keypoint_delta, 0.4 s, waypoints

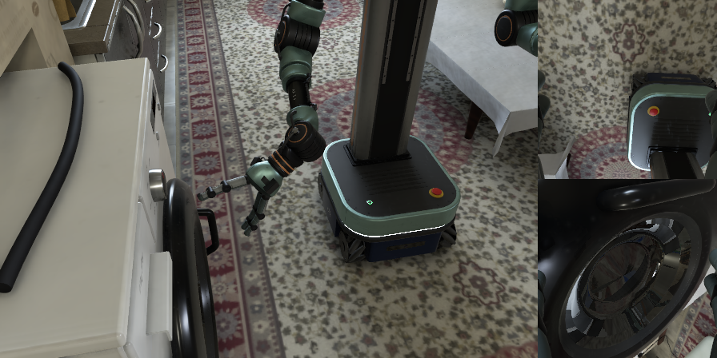R -118 698 692, -75 57 -34, 56 82 12, 126, tips 0 -78 145, 12 74 147, -12 74 147. L 700 645 843, 0 100 0, -99 0 -16, 126, tips 0 75 145, 12 -74 147, -12 -74 147. Camera 1303, -2 66 75, 100 4 0

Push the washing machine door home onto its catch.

R573483525500502499502500500t500503501i500500500m500500500 L500500501500500499500501499
